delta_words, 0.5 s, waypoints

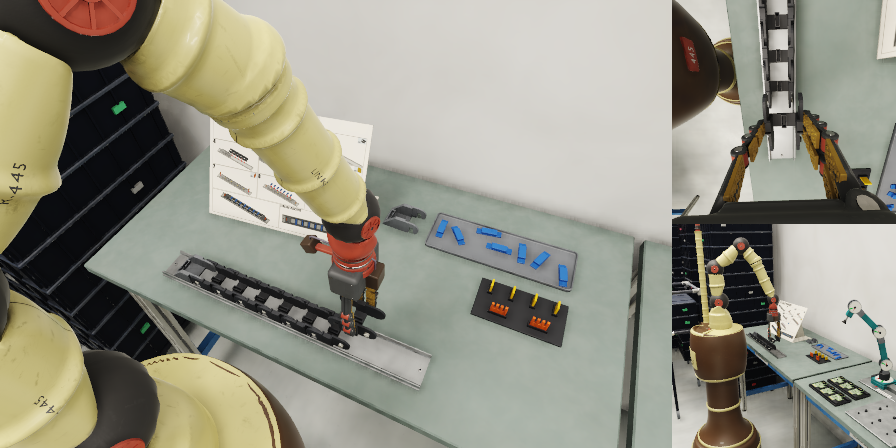R -13 707 397, 0 100 1, 44 -1 90, 57. Base. Camera 824, -6 75 66, 100 8 0

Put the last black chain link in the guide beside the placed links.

R right 2 down 34 near 10 cw 1 close 12 B500500500
